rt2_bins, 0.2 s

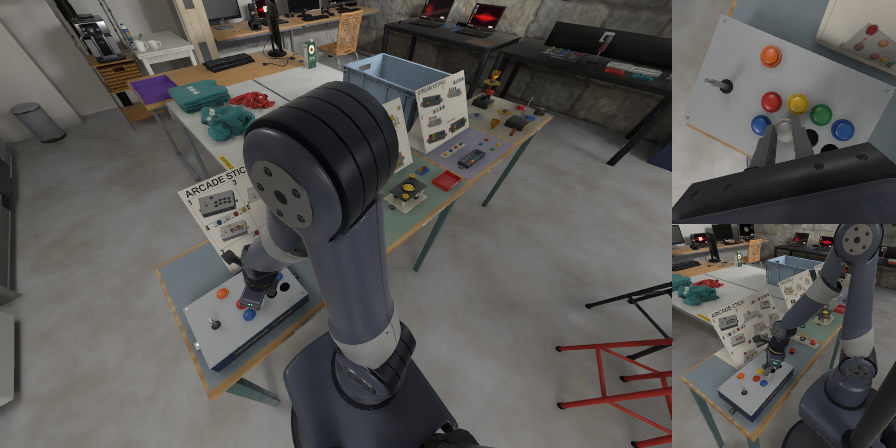R 345 164 91, 20 25 -95, 78 -63 0, 23. Camera 7 114 711, 55 -33 -77, -51 -86 0

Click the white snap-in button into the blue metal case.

0 128 128 125 128 128 128 220
